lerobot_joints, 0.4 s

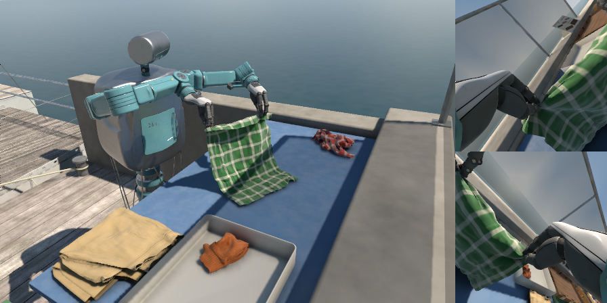R joints 120 17 -89 119 49 -107 97, 517 -44 282, 41 -15 -90, 91 -7 42, 0, tips 15 40 124, 22 51 126, 3 47 124. L joints 96 57 -66 114 60 -56 36, 600 189 282, 40 -15 -90, -81 40 -43, 0, tips 14 -37 124, 22 -49 125, 5 -49 125. Torso joints 232. Base. Camera 1313 -856 752, -58 67 -46, 76 65 -3
{"right_j1.pos": 119.6, "right_j2.pos": 17.1, "right_j3.pos": -89.5, "right_j4.pos": 119.2, "right_j5.pos": 49.0, "right_j6.pos": -107.5, "right_j7.pos": 96.9, "right_grip.pos": 0, "right_thumb_x.pos": 14.7, "right_thumb_y.pos": 39.8, "right_thumb_z.pos": 124.0, "right_index_x.pos": 21.8, "right_index_y.pos": 50.9, "right_index_z.pos": 125.9, "right_middle_x.pos": 2.9, "right_middle_y.pos": 46.6, "right_middle_z.pos": 123.8, "left_j1.pos": 95.6, "left_j2.pos": 56.8, "left_j3.pos": -66.1, "left_j4.pos": 113.7, "left_j5.pos": 59.8, "left_j6.pos": -56.4, "left_j7.pos": 35.5, "left_grip.pos": 0, "left_thumb_x.pos": 14.0, "left_thumb_y.pos": -36.9, "left_thumb_z.pos": 124.3, "left_index_x.pos": 21.8, "left_index_y.pos": -49.1, "left_index_z.pos": 125.3, "left_middle_x.pos": 5.1, "left_middle_y.pos": -48.7, "left_middle_z.pos": 124.7, "t1.pos": 231.7, "forward.pos": 0.0, "left.pos": 0.0, "turn_left.pos": 0.0}

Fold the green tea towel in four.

{"right_j1.pos": 123.4, "right_j2.pos": 15.1, "right_j3.pos": -95.6, "right_j4.pos": 121.9, "right_j5.pos": 55.8, "right_j6.pos": -103.6, "right_j7.pos": 106.4, "right_grip.pos": 0, "right_thumb_x.pos": 20.2, "right_thumb_y.pos": 74.4, "right_thumb_z.pos": 105.5, "right_index_x.pos": 17.8, "right_index_y.pos": 24.0, "right_index_z.pos": 111.6, "right_middle_x.pos": 5.3, "right_middle_y.pos": 37.6, "right_middle_z.pos": 118.4, "left_j1.pos": 93.4, "left_j2.pos": 60.3, "left_j3.pos": -67.3, "left_j4.pos": 118.2, "left_j5.pos": 60.5, "left_j6.pos": -57.6, "left_j7.pos": 36.7, "left_grip.pos": 0, "left_thumb_x.pos": 19.5, "left_thumb_y.pos": -72.6, "left_thumb_z.pos": 105.7, "left_index_x.pos": 17.5, "left_index_y.pos": -24.1, "left_index_z.pos": 111.6, "left_middle_x.pos": 5.0, "left_middle_y.pos": -37.6, "left_middle_z.pos": 118.1, "t1.pos": 231.5, "forward.pos": 0.0, "left.pos": 0.0, "turn_left.pos": 0.0}
